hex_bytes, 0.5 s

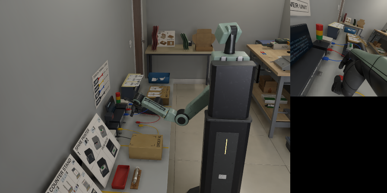R -128 963 1832, -34 94 10, 29 0 96, 15, tips 22 32 129, 23 80 131, 8 52 89, -13 49 80. Base. Camera 1059, -1 40 92, 100 3 0

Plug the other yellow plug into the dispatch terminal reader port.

49E98D8307977E5951DE6800800800800800800800800800800800800800800800
